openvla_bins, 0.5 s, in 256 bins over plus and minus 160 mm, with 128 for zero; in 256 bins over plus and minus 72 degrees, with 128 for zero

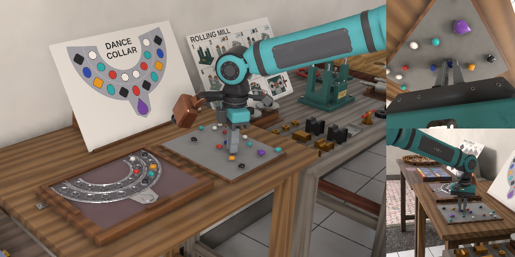R 103 47 1321, -1 90 43, 27 42 -87, 11. Camera 1450, 1 -90 -43

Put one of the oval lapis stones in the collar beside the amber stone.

128 114 122 128 128 128 0
